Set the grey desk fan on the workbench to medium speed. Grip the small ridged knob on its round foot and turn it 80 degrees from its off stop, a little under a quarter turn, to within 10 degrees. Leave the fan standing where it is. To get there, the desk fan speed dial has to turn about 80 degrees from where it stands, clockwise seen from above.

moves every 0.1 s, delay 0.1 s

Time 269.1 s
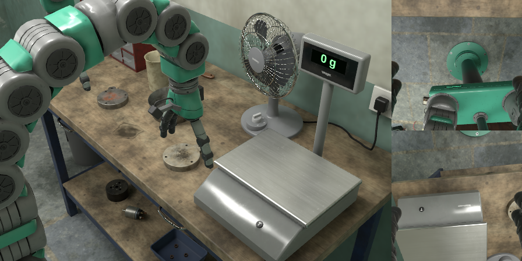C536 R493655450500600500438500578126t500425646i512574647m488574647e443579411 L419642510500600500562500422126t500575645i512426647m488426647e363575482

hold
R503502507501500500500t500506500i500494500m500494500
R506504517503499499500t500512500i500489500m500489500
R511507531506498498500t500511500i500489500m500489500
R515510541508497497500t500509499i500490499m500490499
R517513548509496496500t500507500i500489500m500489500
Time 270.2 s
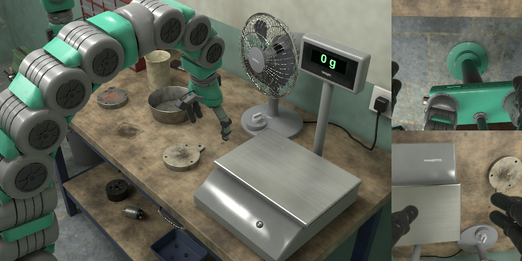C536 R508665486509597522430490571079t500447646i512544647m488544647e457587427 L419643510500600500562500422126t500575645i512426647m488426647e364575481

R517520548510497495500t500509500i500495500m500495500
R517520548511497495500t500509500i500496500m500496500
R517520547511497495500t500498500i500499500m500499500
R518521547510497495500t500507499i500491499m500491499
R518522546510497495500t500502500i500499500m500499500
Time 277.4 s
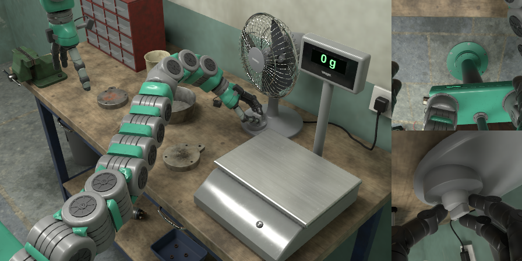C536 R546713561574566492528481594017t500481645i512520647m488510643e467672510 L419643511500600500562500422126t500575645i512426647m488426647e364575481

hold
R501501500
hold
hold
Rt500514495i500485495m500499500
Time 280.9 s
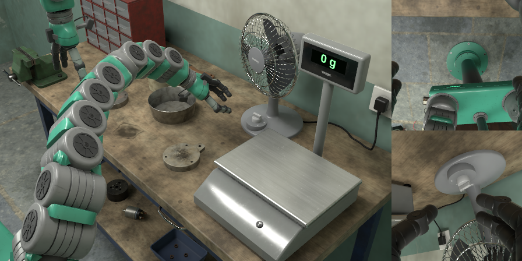C536 R520694552573566517494481598044t500469645i512530647m488530646e442636483 L419643510500600500562500422126t500575645i512426647m488426647e364575482

R500500500
R500499500
hold
hold
hold
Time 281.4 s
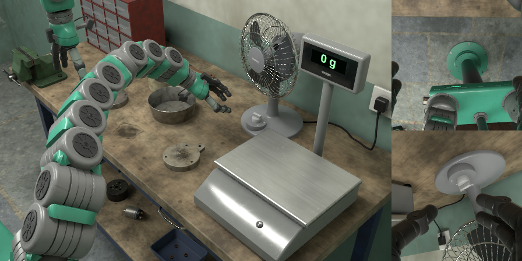C536 R520694552573566517494481598044t500469645i512530647m488530646e442636483 L419643510500600500562500422126t500575645i512426647m488426647e364575481

R500500500
hold
hold
hold
hold
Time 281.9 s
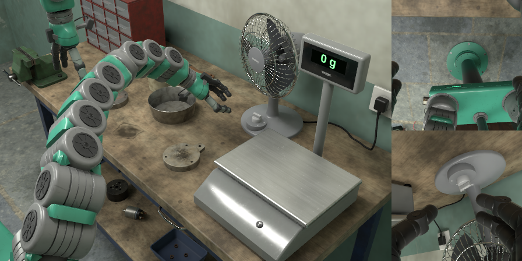C536 R520694552573566517494481598044t500469645i512530647m488530646e442636483 L419643510500600500562500422126t500575645i512426647m488426647e364575481

hold
hold
hold
hold
hold
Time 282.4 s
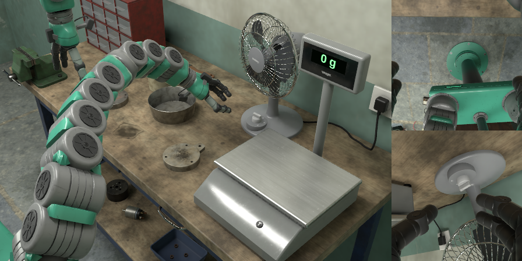C536 R520694552573566517494481598044t500469645i512530647m488530646e442636483 L419643510500600500562500422126t500575645i512426647m488426647e364575481

hold
hold
hold
hold
hold
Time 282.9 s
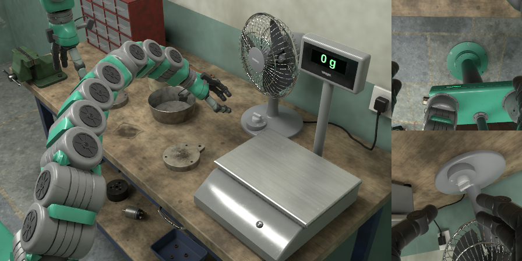C536 R520694552573566517494481598044t500469645i512530647m488530646e442636483 L419643510500600500562500422126t500575645i512426647m488426647e364575481

hold
hold
hold
hold
hold
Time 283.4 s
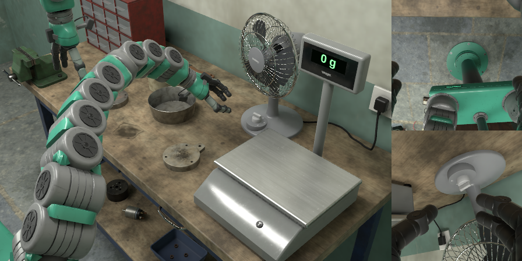C536 R520694552573566517494481598044t500469645i512530647m488530646e442636483 L419643510500600500562500422126t500575645i512426647m488426647e364575481

hold
hold
hold
hold
hold
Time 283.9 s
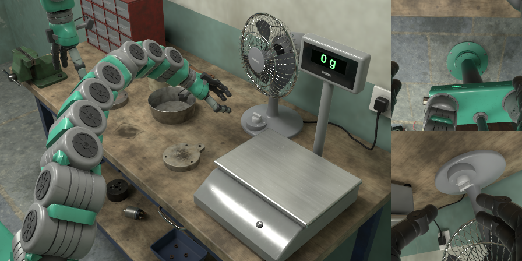C536 R520694552573566517494481598044t500469645i512530647m488530646e442636483 L419643510500600500562500422126t500575645i512426647m488426647e364575481

done
